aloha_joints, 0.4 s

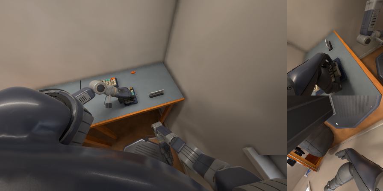R joints -29 20 -38 23 28 -109 8, 108 -149 656, -73 -62 27, -19 -19 -96, 96, tips 15 -12 123, 21 106 124, 4 106 125, -13 107 122, -28 104 102. L joints 100 57 -114 110 78 -49 -44, 362 237 828, 4 -5 -100, -62 78 -6, 20, tips 18 -22 107, 17 -69 108, 6 -44 67, -10 -41 59, -21 -41 53. Torso joints 592. Base. Camera 96 25 1438, 49 18 -86, 34 -94 0
[1.741, 1.000, -1.988, 1.913, 1.363, -0.861, -0.764, 0.21, 0.018, -0.022, 0.107, 0.017, -0.069, 0.108, 0.006, -0.044, 0.067, -0.010, -0.041, 0.059, -0.021, -0.041, 0.053, -0.508, 0.348, -0.664, 0.410, 0.495, -1.901, 0.143, 1.00, 0.015, -0.012, 0.123, 0.021, 0.106, 0.124, 0.004, 0.106, 0.125, -0.013, 0.107, 0.122, -0.028, 0.104, 0.102, 0.592, 0.000, 0.000, 0.000]

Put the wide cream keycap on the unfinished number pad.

[1.740, 1.000, -1.987, 1.914, 1.361, -0.861, -0.761, 0.25, 0.018, -0.019, 0.107, 0.017, -0.073, 0.108, 0.006, -0.044, 0.066, -0.011, -0.042, 0.059, -0.021, -0.041, 0.053, -0.508, 0.347, -0.664, 0.411, 0.495, -1.901, 0.143, 1.00, 0.015, -0.012, 0.123, 0.021, 0.106, 0.124, 0.004, 0.106, 0.125, -0.013, 0.107, 0.122, -0.028, 0.104, 0.102, 0.592, 0.000, 0.000, 0.000]
